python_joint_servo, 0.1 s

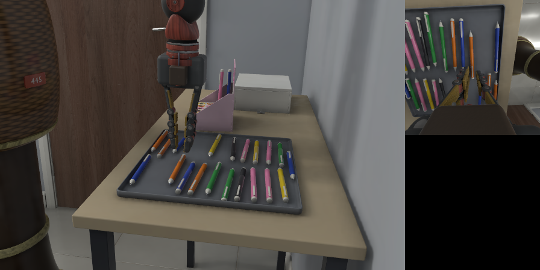R joints -4 42 30 92 0 16 80, 558 37 58, -1 0 -100, -97 -24 1, 17. Torso joints 422. Base. Camera 893 -656 347, -36 87 -34, 92 39 2
arm.servo_j([-0.070, 0.737, 0.529, 1.607, -0.004, 0.271, 1.401])
arm.gripper.move(0.017)
torso.move(0.422)
base.move(0.000, 0.000, 0.000)

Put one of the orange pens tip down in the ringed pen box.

arm.servo_j([-0.089, 0.765, 0.542, 1.593, -0.011, 0.238, 1.429])
